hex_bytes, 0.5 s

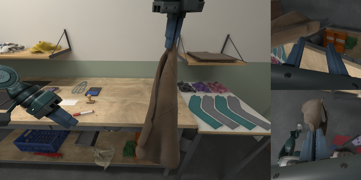R 100 51 335, 0 99 13, 94 -5 35, 4. L -221 293 259, 60 80 -2, -76 58 28, 40. Base. Head 0 32. Camera 1209, 0 52 85, 100 0 0

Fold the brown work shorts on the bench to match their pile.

8097D882881A7ED4CFF1D7F886C8A59347CA787A3D800800800800800
